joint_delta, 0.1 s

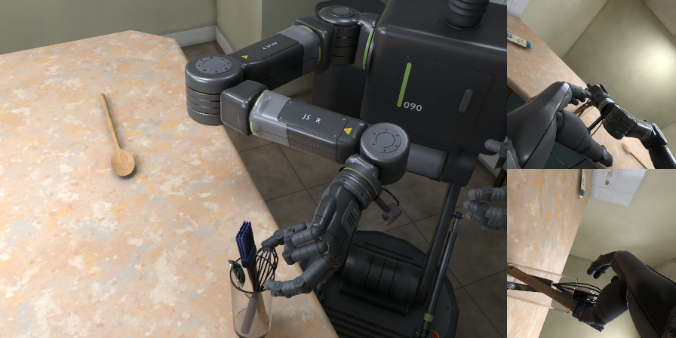R joints 100 26 -89 109 23 -103 24, 570 -144 176, 47 -77 -44, 87 47 12, 59, tips 15 9 125, 24 83 126, 7 84 126, -10 40 66, -22 39 60. L joints 44 44 -7 136 -99 59 -90, 378 84 274, -9 -99 -14, -100 9 -2, 96, tips 15 12 123, 21 -106 124, 4 -106 125, -13 -107 122, -28 -104 102. Torso joints 252. Camera 958 -12 773, -65 -28 -71, -40 92 1

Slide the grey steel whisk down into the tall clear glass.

R515476512499518474497499t500500500i500501500m500501500r500500500l501500499 L499500500500500500499500
